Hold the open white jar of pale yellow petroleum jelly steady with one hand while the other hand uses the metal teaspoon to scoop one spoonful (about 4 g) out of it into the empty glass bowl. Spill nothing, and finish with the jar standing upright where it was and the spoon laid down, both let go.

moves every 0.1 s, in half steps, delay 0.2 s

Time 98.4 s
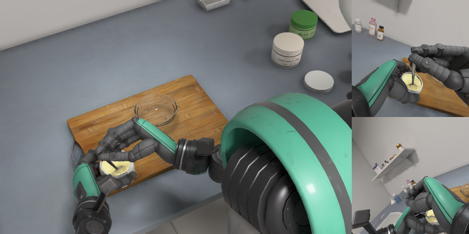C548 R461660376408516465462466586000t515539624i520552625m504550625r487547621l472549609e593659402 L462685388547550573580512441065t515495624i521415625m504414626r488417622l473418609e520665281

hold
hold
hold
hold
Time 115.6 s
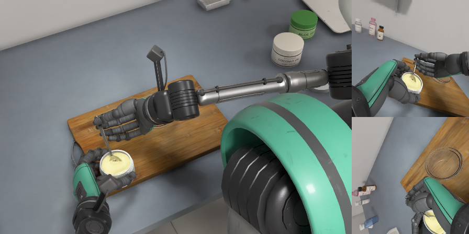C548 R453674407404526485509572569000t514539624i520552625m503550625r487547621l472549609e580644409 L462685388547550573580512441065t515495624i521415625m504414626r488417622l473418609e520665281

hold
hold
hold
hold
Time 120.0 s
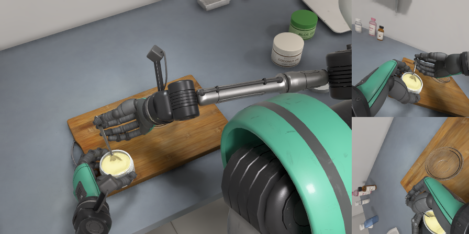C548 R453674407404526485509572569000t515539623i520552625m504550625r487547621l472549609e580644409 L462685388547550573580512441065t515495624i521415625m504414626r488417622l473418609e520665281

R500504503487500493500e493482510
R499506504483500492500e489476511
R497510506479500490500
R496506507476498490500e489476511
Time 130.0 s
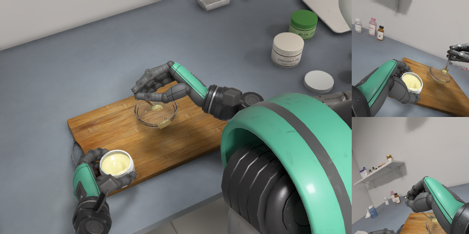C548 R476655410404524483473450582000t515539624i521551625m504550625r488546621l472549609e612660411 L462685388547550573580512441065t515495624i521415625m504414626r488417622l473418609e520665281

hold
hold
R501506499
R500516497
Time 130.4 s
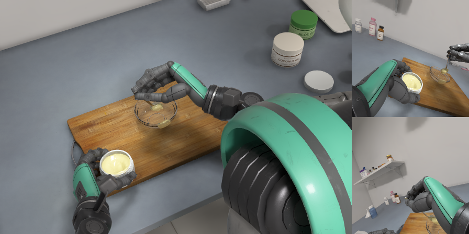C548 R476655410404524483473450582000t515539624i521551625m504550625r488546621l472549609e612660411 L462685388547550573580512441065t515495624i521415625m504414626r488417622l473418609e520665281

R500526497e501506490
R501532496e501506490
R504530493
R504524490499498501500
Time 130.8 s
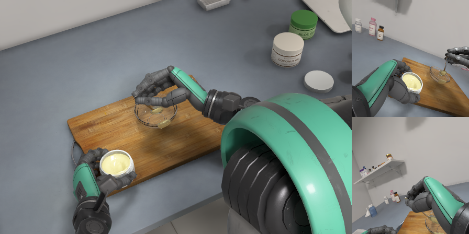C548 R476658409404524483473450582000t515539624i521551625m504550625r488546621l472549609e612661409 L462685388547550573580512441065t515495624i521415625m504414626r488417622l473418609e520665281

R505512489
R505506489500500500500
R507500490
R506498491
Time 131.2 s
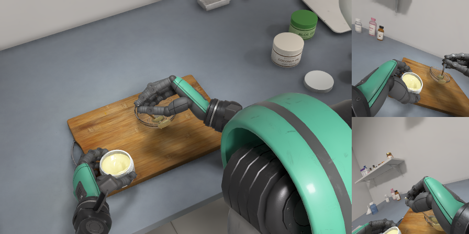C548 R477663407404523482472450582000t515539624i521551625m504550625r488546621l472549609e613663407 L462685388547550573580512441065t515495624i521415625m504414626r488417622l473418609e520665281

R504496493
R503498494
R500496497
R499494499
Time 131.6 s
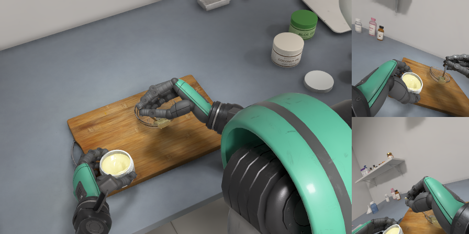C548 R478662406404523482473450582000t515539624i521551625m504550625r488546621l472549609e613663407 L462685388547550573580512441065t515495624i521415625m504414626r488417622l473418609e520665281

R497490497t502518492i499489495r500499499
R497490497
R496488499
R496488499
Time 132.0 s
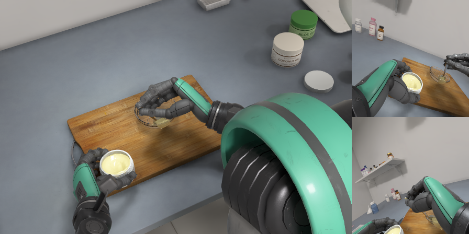C548 R477661405404524482472450582000t516539624i522551625m504550625r487547621l472549609e613663407 L462685388547550573580512441065t515495624i521415625m504414626r488417622l473418609e520665281

R496488499
R496488499
R496488499
R496490499
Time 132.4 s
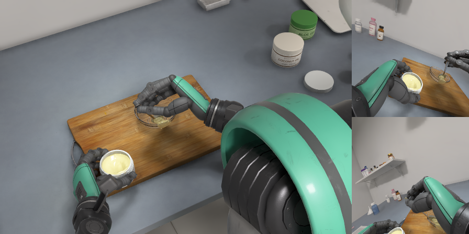C548 R477659405404523482472450582000t516539623i522551625m504550625r487547621l472549609e612663407 L462685388547550573580512441065t515495624i521415625m504414626r488417622l473418609e520665281

R493490502
R490488507
R487486513
R488486516e487488513
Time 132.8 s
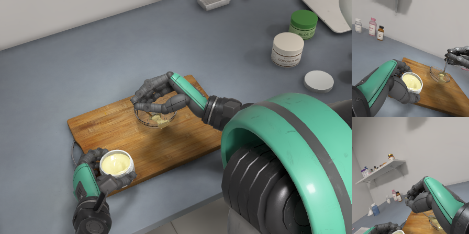C548 R475657405404523482473450582000t516539623i522551625m504550625r487547621l472549609e611662407 L462685388547550573580512441065t515495624i521415625m504414626r488417622l473418609e520665281

R489490514e489490511
R492494511e492492509
R496496507
hold
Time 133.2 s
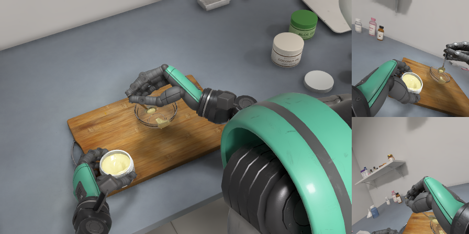C548 R473655408404523482472450582000t516539623i522551625m504550625r487547621l472549609e609661409 L462685388547550573580512441065t515495624i521415625m504414626r488417622l473418609e520665281

R500500500
hold
Rt501517493m500495497
hold
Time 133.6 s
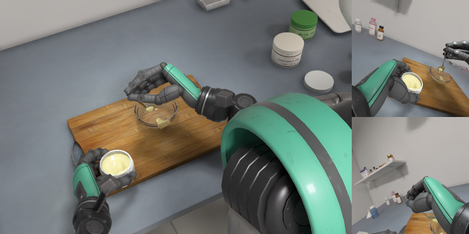C548 R472654408404524482472450582000t516539623i522551625m504550625r487547621l472549609e608660410 L462685388547550573580512441065t515495624i521415625m504414626r488417622l473418609e520665281

hold
R497486492499498501500
R491472480496496501500
R481464462492494500500
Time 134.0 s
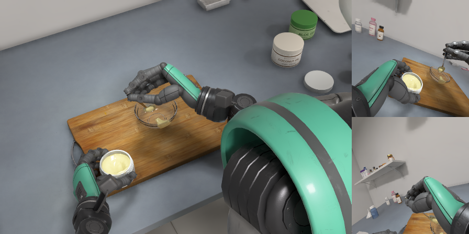C548 R472654408404524482472450582000t516539623i522551625m503550625r487547621l472549609e608660410 L462685388547550573580512441065t515495624i521415625m504414626r488417622l473418609e520665281

R472470442489492500500
R465480427487490502500e460500481
R463492423486490503500e457502472
R462500421484490502500e457504467
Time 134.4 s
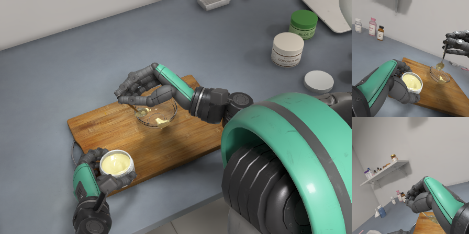C548 R468648399405521476469455584000t516539623i522551625m503550625r487547621l472549609e604659409 L462685388547550573580512441065t515495624i521415625m504414626r488417622l473418609e520665281

R463506423484490502500e457500470
R469512437489492500500e462492485
R480520455493494502500e472486498
R491528475e485488504
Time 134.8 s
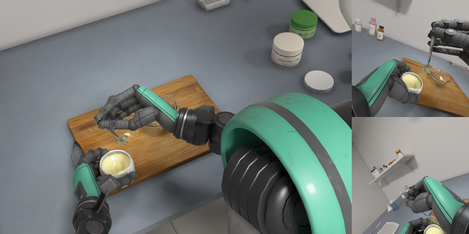C548 R461648383407517468464463586000t516539623i522551625m503550625r487547621l472549609e595660403 L462685388547550573580512441065t515495624i521415625m504414626r488417622l473418609e520665281

R498534487e494496500
R501536496e501504496
R503536497
R504530496
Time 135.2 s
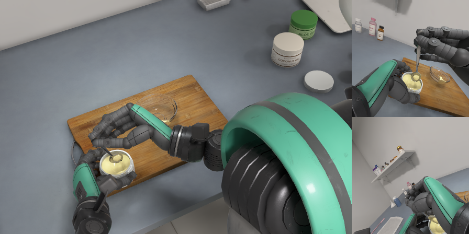C548 R459654378407516466462465586000t516539623i522551625m503550625r487547621l472549609e592658402 L462685388547550573580512441065t515495624i521415625m504414626r488417622l473418609e520665281

R504522493
R506512491
R507508490t500517493m501496498
R506504491
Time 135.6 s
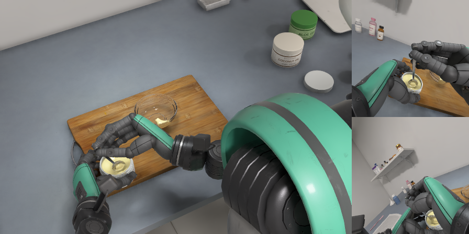C548 R459660378407516466462465586000t516539623i522551625m503550625r487547621l472549609e592660401 L462685388547550573580512441065t515495624i521415625m504414626r488417622l473418609e520665281

R506500494
R503496497
R501494499
R499490499
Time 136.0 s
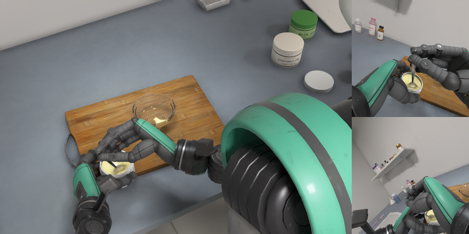C548 R461660376407516466462465586000t515539623i522551625m504550625r487547621l472549609e593661400 L462685388547550573579513441065t515495624i521415625m504414626r488417622l473418609e520665281

R497486497
R497484497
R499484499
R497484500
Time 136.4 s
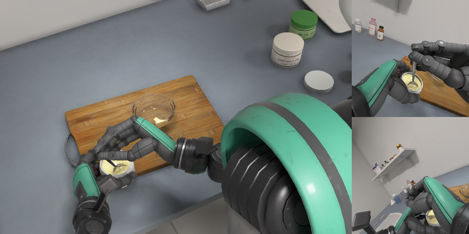C548 R460659376407516466462465586000t515539623i522551625m504550625r487547621l472549609e593660400 L462685388547550573580513441065t515495624i521415625m504414626r488417622l473418609e520665281

R497486500
R496484499
R496484501e492492509
R493482504497500500500
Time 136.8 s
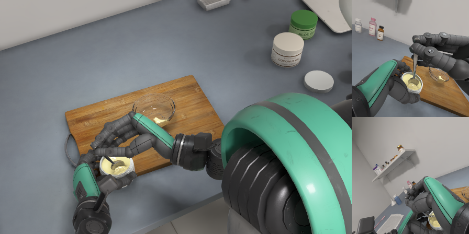C548 R460656375407516466462465586000t515539623i522551625m504550625r487547621l472549609e592660400 L462685388547550573580513441065t515495624i521415625m504414626r488417622l473418609e520665281

R490482510496500499500
R489478517491498497500
R489474523487498496500
R492476523486500497500e493482518
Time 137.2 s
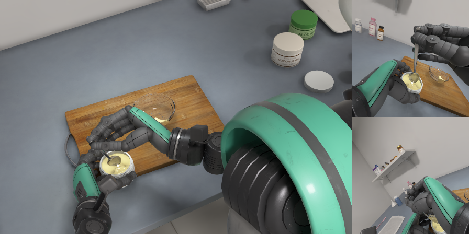C548 R458652377408516465462467586000t515539623i522551625m504550625r487547621l472549609e591658401 L462685388547550573580513441065t515495624i521415625m504414626r488417622l473418609e520665281

R495484517489500497500e492482520
R497492509e495488514
hold
hold
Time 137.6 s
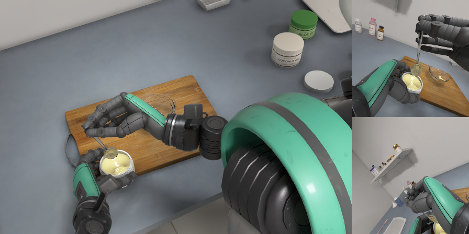C548 R456648381408515463461476589000t516539623i522551625m504550625r487547621l472549609e589655405 L462685388547550573580513441065t515495624i521415625m504414626r488417622l473418609e520665281

hold
hold
hold
hold
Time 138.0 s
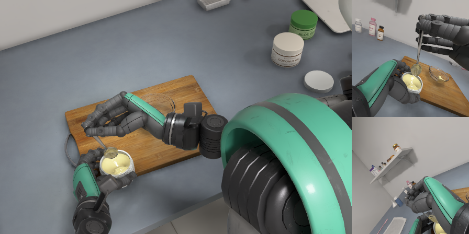C548 R456648381408515463461476589000t515539623i522551625m504550625r487547621l472549609e589655405 L462685388547550573580513441065t515495624i521415625m504414626r488417622l473418609e520665281

R506498511496504496500
R510498524489510492500e503486520
R519496541483516486500e505476532
R525496549479520482500e508480530
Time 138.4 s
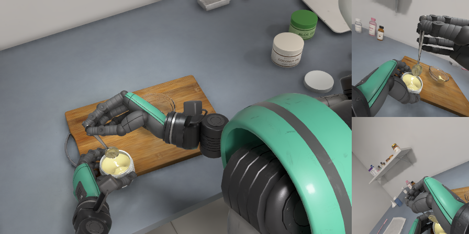C548 R457648382408516464462478590000t515539623i522551625m504550625r487547621l472549609e589655406 L462685388547550573580513441065t515495624i521415625m504414626r488417622l473418609e520665281

R528500555477522478500e514498514
R528504555477522478500e513504507
R529508553476522479500e510502504
R528510555476524479500e507498507
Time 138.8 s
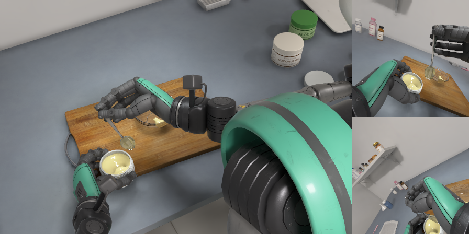C548 R462648392406523474473496596000t515539623i522551625m504550625r487547621l472549609e591652411 L462685388547550573580513441065t515495624i521415625m504414626r488417622l473418609e520665281

R528516555476524479500t500517494m500495497e504498504 L499500501
R528518552476522479500 L500500503
R530520552476522479500 L499500504
R530522552476522479500e502490513 L497500506
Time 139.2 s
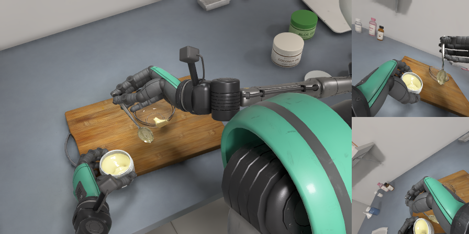C548 R467651404407534485489516598000t515539624i522551625m504550625r487547621l472549609e593652412 L462685388547550573580513441065t515495624i521415625m504414626r488417622l473418609e520665281

R532524553477522478500e499486516 L496500507
R532524553477522478500e500490511 L496500507
R535528550474524478500e500498503 L497500509
R536528549476524479500 L499500507
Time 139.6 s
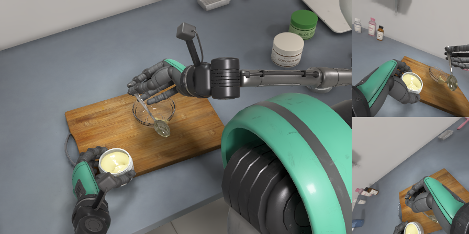C548 R474657415411545492508532594000t515539624i522551625m503550625r487547621l472549609e594651414 L461685389547550573579513441065t515495624i521415625m504414626r488417622l473418609e519665282

R537530548476522479500 L499500504
R539532549477522478500 L499500504
R540534547477522478500
R542534546477522478500e499494504
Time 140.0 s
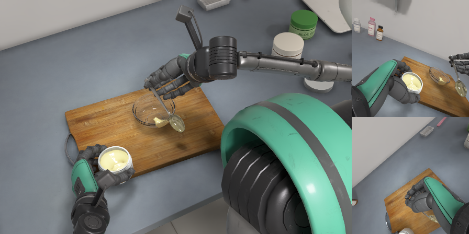C548 R481663425418557496528546585000t515539624i522551625m503550625r487547621l472549609e594651414 L461685390547550573580513441065t515495624i521415625m504414626r488417622l473418609e518666283

R543536545476522479500e500494506
R543538545476524479500e499494504
R540538539477522481500e497498503
R536536532481518482500e497498503
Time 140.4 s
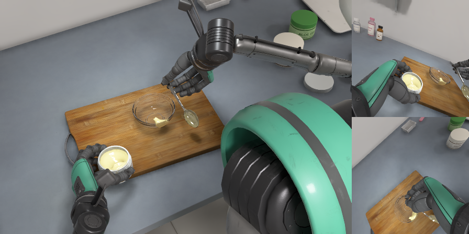C548 R490671434427568498547553571000t515539624i522551625m503550625r487547621l472549609e594650415 L461685391547550573580513441065t515495624i521415625m504414626r488417622l473418609e518666283

R531538525483516483500
R527542521486514486500
R521544515486514489500
R517544514489512489500
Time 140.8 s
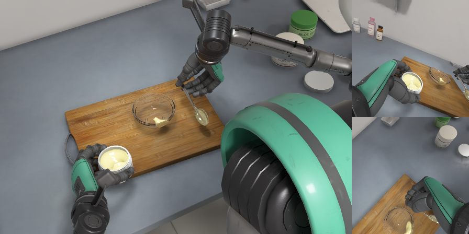C548 R498679441435576497562555556000t515539624i522551625m503550625r487547621l472549609e594650415 L461685391547550573580513441065t516495624i521415625m504414626r488417622l473418609e518666283

R511536508491508492500
R509528506494506494500
hold
R501504501
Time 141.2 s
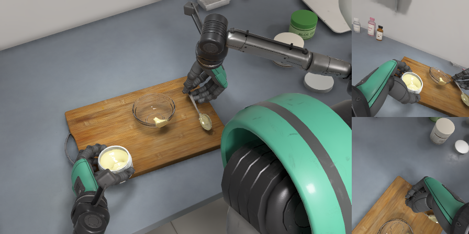C548 R501688443440580495569554548000t515539624i522551625m503550625r487547621l472549609e593651414 L461685391547550573580513441065t516495624i521415625m504414626r488417622l473418609e518666283

hold
R500500500
Rt501518493i498488495m501496498
R501502499 Lt499495500i500503500r500501500
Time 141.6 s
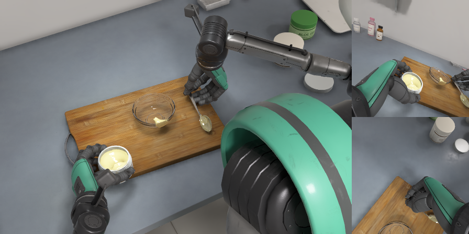C548 R501689443441580495570554546000t515539624i522551625m503550625r487547621l472549609e593651413 L461685391547550573580513441065t516495624i521415625m504414626r488417622l473418609e518666283

R500504500 Lt499500500i500501500m500501500r500501500
R500506500 Lt500501500i500499500m500499500r500499500l500499500
R500506500 Lt500501500i500498500m500498500r500498500l500498500
Rt500509497i500493498m500497499r500499500 Lt500502500i500497500m500497500r500497500l500497500
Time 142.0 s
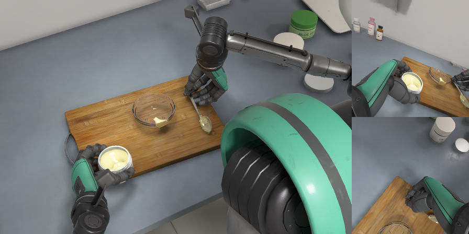C548 R501690443441580496570554546000t515539624i521551625m504550625r487547621l472549609e593651413 L461685391547550573580513441066t515496624i521415625m504414626r488417622l473418609e518666283

Rt501500500i500499500m500499500r500499500 Lt500503500i500497500m500496500r500496500
R501498501t500499500i500501500m500501500r500501500l500501500 L500498500t500508500i500490500m500491500r500488500l500489498
Rt500499500i500503500m500502500r500502500l500502500 Lt500512499i500486500m500487500r500487500l500484495
Rt500499499i500504500m500503499r500503500l500503500 Lt500512499i500488500m500485500r500483500l500485494
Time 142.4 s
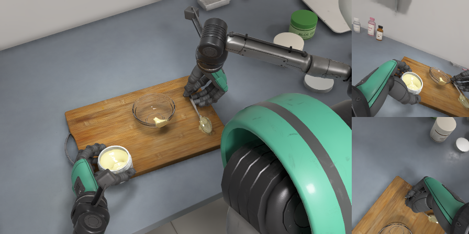C548 R501690443441580495570554546000t516537624i521552626m504550626r487547621l472549609e593651413 L461685391547550573580513441073t516499624i521411626m504410626r487413622l472414609e518666283

Rt500498500m500503500r500504500l500504500 Li500493499l500492496
Rt499495500i500506500m500508500r500507500l500507500 Li500496498l499495497
Rm500508500r500508500l500508500
Rt500498500m500508500r500509501l500507500 Ll500498499
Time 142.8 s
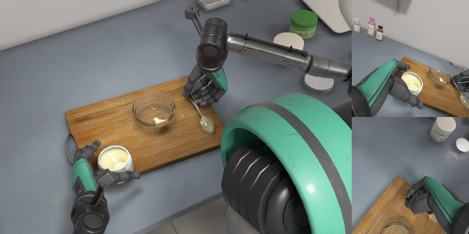C548 R501690443441580495570554546004t516536624i521555626m504553625r487550621l472552609e593651413 L461685391547550573580513441096t515511623i522397625m504395626r487395622l472398604e518666283

Rt500501500m500507501l500506500
Rt500501500i500501499m500508502r500506501l500504500 L500500500i500496499
R503502503m500508502
R504500501t500497500i500503500m500510502r500508501l500503500
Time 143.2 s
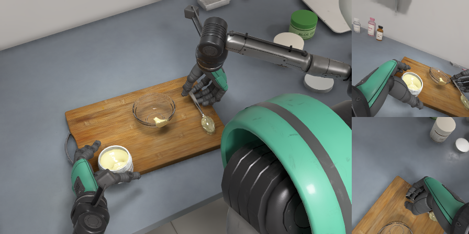C548 R501690443441580496570554547012t515533624i521560626m504559624r487558621l472562609e593651413 L461685391547550573580513441096t516512623i521398625m504393626r487394622l472396602e518666283

R506500503m500509502r500508501
Rm500508502
R504502504m499506502r500505501
R504502504t500497500i500503500m499508501r500508501l500503500
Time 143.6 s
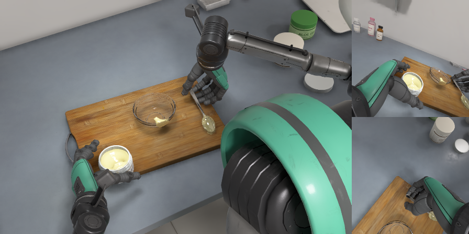C548 R502689443441580496570554546018t515531624i521563625m504565625r488564621l472565609e593651413 L461685391547550573580513441096t516512623i521394624m504393626r487394622l472396602e518666283

R507502504m499508501
R509502506 L497496497
R514502508r500505501 L493490490
R516500510m500504502 L488482480
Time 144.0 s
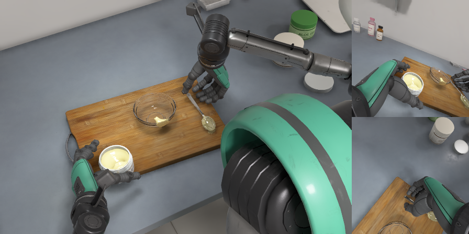C548 R502688444441580496570554546024t515528624i521566626m504569625r488568621l472568609e594651414 L461685391547550573580513441096t516512623i521394624m504393626r487394622l472396602e518666283

R514498508m500503502 L483476472
R514486508t500493500i499507500m500508501r500509500l501507500 L478470468
R516466510t500492500i499508500m500510500r500511499l501509500e510488515 L475468465
R516446510i500507500m501505499r500505499l500507500e510484521 L478468465
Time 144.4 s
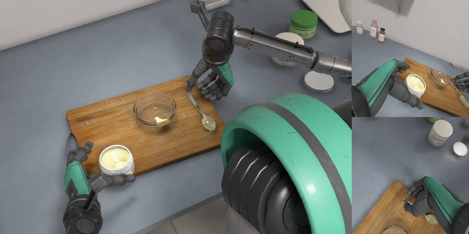C548 R505688446441581495570554546026t515527624i521566626m504571626r488572622l472569609e596651414 L458682386547550573580513441096t516512623i521394624m504393626r487394622l472396602e518665281

R520440508m500498499r500498500e515476528 L481466465
R528436500t500495500i500504500m500499499r500499500l500504500e525470541 L484460465
R538428492t500490501i500509500m500506500r500506500l500509500e539456552 L485448461
R546424487t500490500i500509500m500508500l501507500e542460549 L489440459
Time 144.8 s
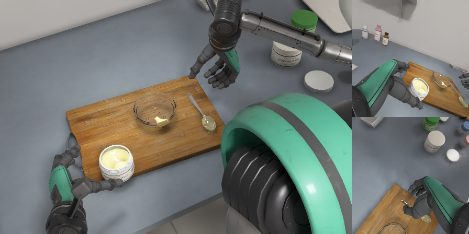C548 R509678447441580496570554546041t515520624i521574626m504577626r488577621l472577609e598649418 L454675379547550573580512441096t516512623i521394624m504393626r487394622l472396602e516662278

R551422482e537472533 L492434459
R548432482r500502500l500503500 L495440465
R537446485e521484515 L497452472
R522466491e516482515 L497470483
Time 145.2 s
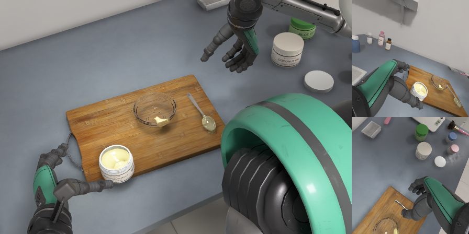C548 R518663444441580496570554547059t515510624i521584626m504584626r488584621l473585609e606642427 L452663371546550573580513441096t516512623i521394624m504393626r487394622l472396602e515659273

R511484497 L498486493
hold
hold
hold
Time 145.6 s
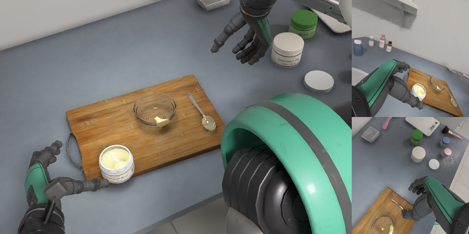C548 R522657443441581496570554547060t515509624i521584626m504585626r488585621l472587609e609639430 L451658368547550573579512441096t516512623i521394624m504393626r487394622l472396602e515657271

hold
hold
hold
hold
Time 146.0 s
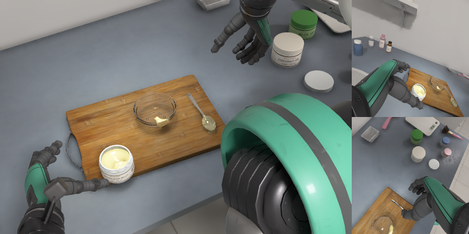C548 R522657443441581495570554547060t515509624i521584626m504585626r488585621l472587609e609639430 L451658368547550573579512440096t516512623i521394624m504393626r487394622l472396602e515657271

hold
hold
hold
hold
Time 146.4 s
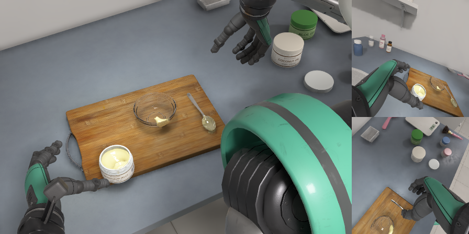C548 R522657443441581495570554547060t515509624i521584626m504585626r488585621l472587609e609639430 L451658368547550573579512441096t516512623i521394624m504393626r487394622l472396602e515657271

hold
hold
hold
hold
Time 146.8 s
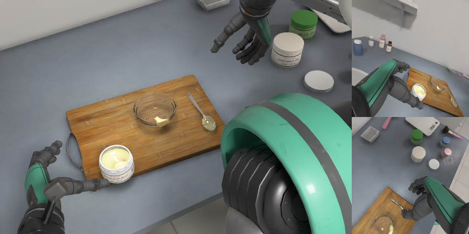C548 R522657443441581495570554547060t515509624i521584626m504585626r488585621l472587609e609639430 L451658368547550573579512441096t516512623i521394624m504393626r487394622l472396602e515657271

hold
hold
hold
hold
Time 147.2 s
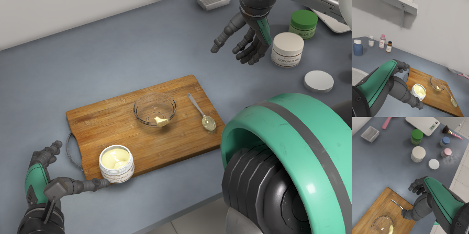C548 R522657443441581495570554547060t515509624i521584626m504585626r488585621l472587609e609639430 L451658368547550573579512441096t516512623i521394624m504393626r487394622l472396602e515657271

done
